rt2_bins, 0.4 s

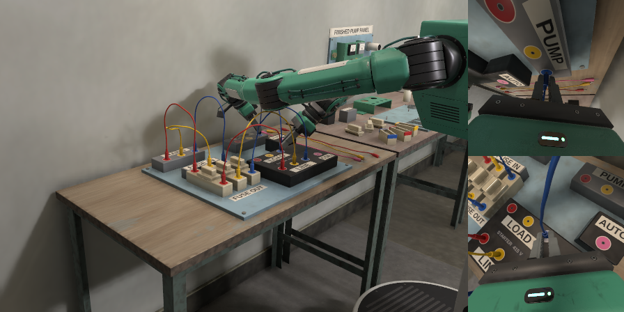R 520 283 69, 35 55 -76, 85 -53 0, 11. L 730 231 65, -19 -53 -83, 94 -34 1, 11. Base. Camera -567 1284 558, 76 -55 -34, -58 -81 2

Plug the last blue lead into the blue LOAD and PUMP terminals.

0 127 128 123 128 128 128 255 129 128 123 128 128 128 255 128 128 128
